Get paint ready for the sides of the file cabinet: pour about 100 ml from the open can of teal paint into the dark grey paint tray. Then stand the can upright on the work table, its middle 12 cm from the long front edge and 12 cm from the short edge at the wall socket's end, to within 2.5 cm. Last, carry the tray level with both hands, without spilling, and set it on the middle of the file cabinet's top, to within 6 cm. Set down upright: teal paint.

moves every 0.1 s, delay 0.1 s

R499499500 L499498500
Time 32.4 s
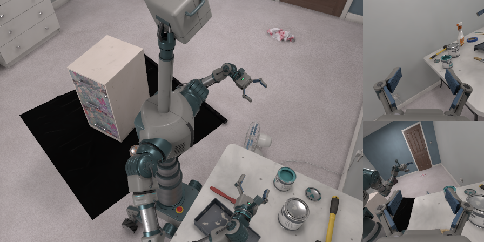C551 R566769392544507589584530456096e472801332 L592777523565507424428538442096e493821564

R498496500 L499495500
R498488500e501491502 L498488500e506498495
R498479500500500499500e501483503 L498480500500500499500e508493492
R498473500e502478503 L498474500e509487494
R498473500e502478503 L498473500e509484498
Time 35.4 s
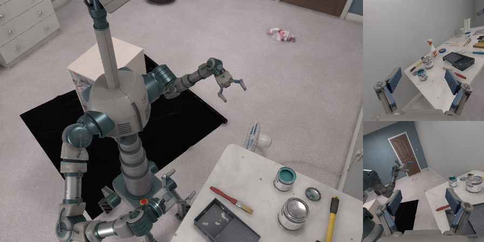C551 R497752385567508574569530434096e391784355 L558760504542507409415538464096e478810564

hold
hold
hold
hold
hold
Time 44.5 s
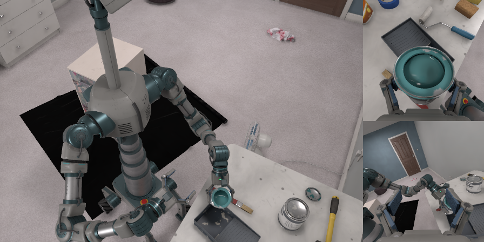C551 R497751385567507574569530434096e391784355 L537818397502578438400500497086e517813500

L491497500507500500500
L494497501504500500500
L497497501502500500500
hold
hold
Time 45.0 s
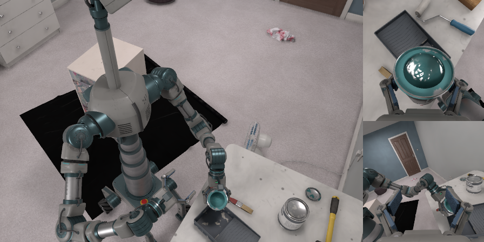C551 R497751385567507574569530434096e391784355 L534818396502584445400500497086e517812494

hold
hold
hold
L501498503
hold
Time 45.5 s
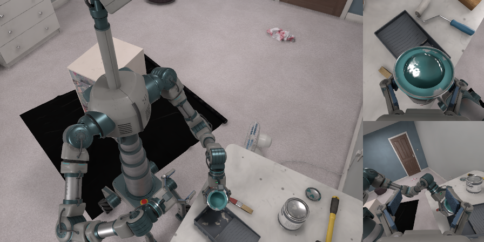C551 R497751385567507574569530434096e391784355 L534818397502584445400500497086e517812494

hold
hold
hold
hold
hold
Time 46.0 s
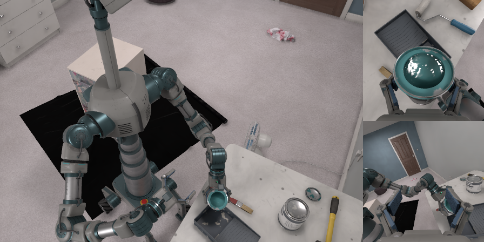C551 R497751385567507574569530434096e391784355 L534818397502584445400500497086e517812495

hold
hold
hold
hold
hold
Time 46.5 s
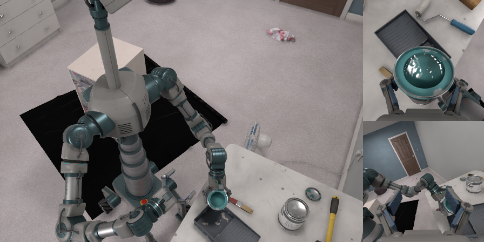C551 R497751385567507574569530434096e391784355 L534818397502584445400500497086e517812495

hold
hold
hold
hold
hold
